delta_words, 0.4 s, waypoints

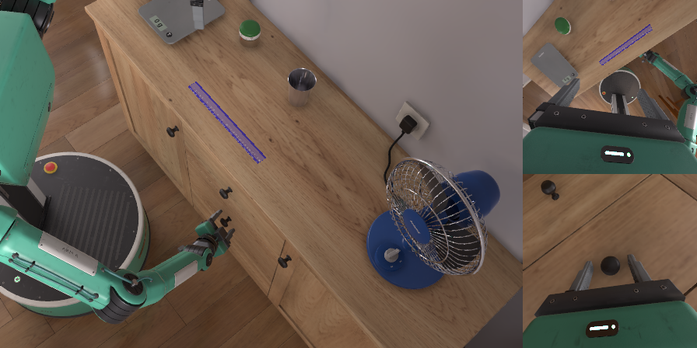R -20 1631 606, 37 56 74, -56 -50 66, 66. L -72 876 830, 0 100 0, -9 0 -100, 110. Camera 1714, 6 90 43, 100 -6 0

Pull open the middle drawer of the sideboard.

R right 0 tipaway 0 close 36 L near 1 tipaway 0
